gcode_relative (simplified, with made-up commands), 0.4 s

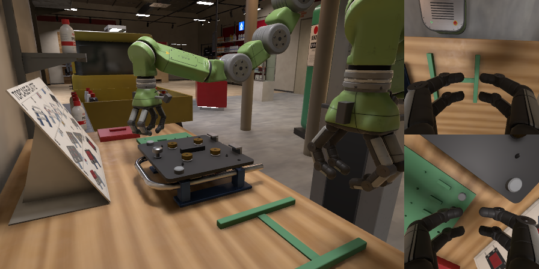R 608 -246 75, 0 1 -100, 81 59 1, 25, tips 18 -21 132, 18 20 130, -18 20 130, -18 -20 130. L 431 310 114, 0 0 -100, -1 100 0, 24, tips 18 20 131, 18 -20 131, -18 -20 131, -18 20 130. Base. Camera 818 536 302, -44 -85 -28, -89 46 0

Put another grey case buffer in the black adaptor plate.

T1 G91 G1 X-21.1 Y-49.9 Z-49.0 A0.0 B0.0 C0.0 S28.1
T1 M100 (thumb) 0.0 -0.9 -1.3
T2 G91 G1 X0.7 Y-0.3 Z-0.2 A0.0 B0.0 C0.0 S24.3
M100 (base) -0.3 0.0 0.0
